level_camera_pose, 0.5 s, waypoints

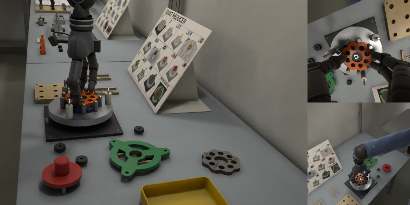R -172 363 841, -1 100 0, 8 1 100, 66, tips 0 -46 171, 15 43 171, -15 43 171. Base. Camera 450, 3 41 91, 100 -8 0
R457591460499600500508501600066t500500500i500500500m500500500 B500500500

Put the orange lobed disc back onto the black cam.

R457592460500600499508501600051t500517495i500489499m500488497
